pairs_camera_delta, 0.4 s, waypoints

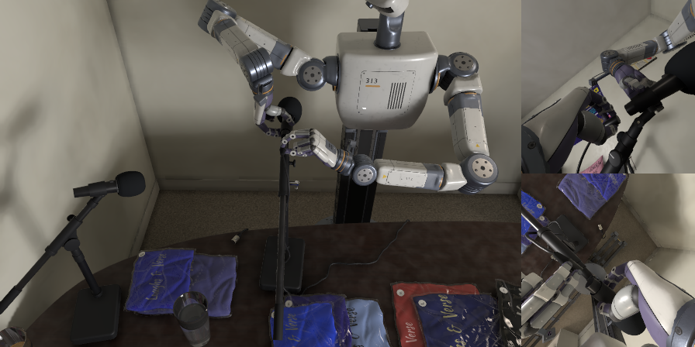R 70 -134 1274, 76 42 50, -65 51 56, 30, tips 15 23 124, 24 68 125, 6 69 125, -10 43 56, -22 42 51. L 70 -77 1209, -96 11 25, 25 74 62, 12, tips 15 -30 124, 25 -57 125, 6 -57 125, -10 -43 56, -22 -42 51. Camera 1189, -4 -74 -67

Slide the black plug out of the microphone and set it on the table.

R: position x=+0 y=+0 z=+0 rotation rx=-0.6 ry=+0.2 rz=+0.4 grip=-15 thumb thumb_x=+1 thumb_y=+14 thumb_z=-3 index index_x=-1 index_y=-7 index_z=-1 middle middle_x=+0 middle_y=-7 middle_z=-2 ring ring_x=+0 ring_y=+0 ring_z=+0 little little_x=+0 little_y=+0 little_z=+0 | L: position x=+20 y=-5 z=-5 rotation rx=-0.3 ry=+0.4 rz=+0.8 grip=-12 thumb thumb_x=+5 thumb_y=-30 thumb_z=-12 index index_x=-4 index_y=+17 index_z=-8 middle middle_x=+0 middle_y=+13 middle_z=-7 ring ring_x=+0 ring_y=+0 ring_z=+0 little little_x=+0 little_y=+0 little_z=+0
